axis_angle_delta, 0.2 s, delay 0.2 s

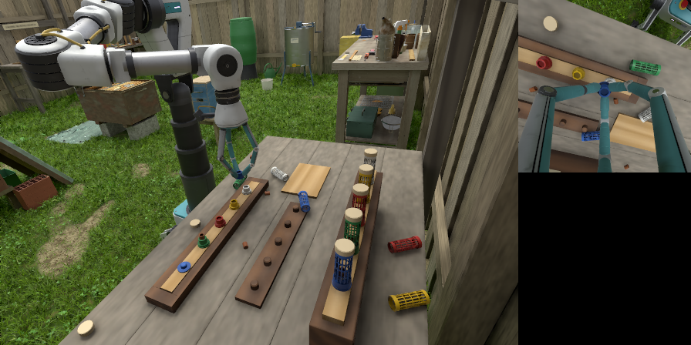R 503 -324 902, 0 1 -100, 11 99 1, 14, tips 0 -14 199, 12 7 199, -11 7 199. Base. Camera 925 -880 1303, -46 73 -51, 87 49 -9

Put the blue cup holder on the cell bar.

position: 2.3 -14.1 -0.3; rotation: -0.85 -0.52 -0.05 0.3; gripper: 0.0; thumb: 0.0 0.8 -0.2; index: -1.2 -0.7 -0.5; middle: 1.2 -0.7 -0.4
base: 0.0 0.0 0.0
